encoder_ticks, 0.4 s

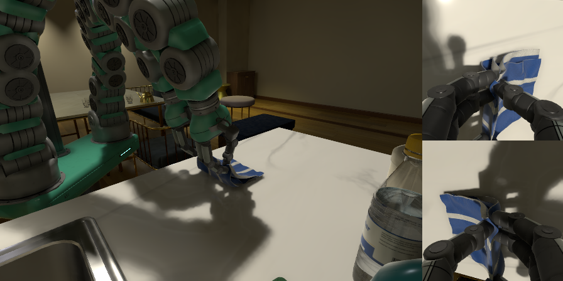R joints 15 8 -4 23 30 20 108, 633 -228 979, 19 28 -94, -66 -67 -34, 0, tips 0 -7 146, 12 7 146, -12 7 147. L joints -33 11 -10 17 -2 24 -88, 558 -155 979, 26 20 -94, 65 68 33, 0, tips 0 9 146, 12 -5 146, -12 -4 146. Camera 693 -691 1211, -17 92 -35, 98 18 -2
2224,2138,2000,2309,2394,2274,3273,0,0,-7,146,12,7,146,-12,7,147,1673,2178,1929,2244,2025,2324,1047,0,0,9,146,12,-5,146,-12,-4,146

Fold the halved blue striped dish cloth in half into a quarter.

2248,2128,2083,2353,2360,2225,3131,0,0,19,130,12,-11,137,-12,-14,136,1648,2186,1861,2247,2039,2319,1160,0,0,-15,131,12,14,136,-12,15,137
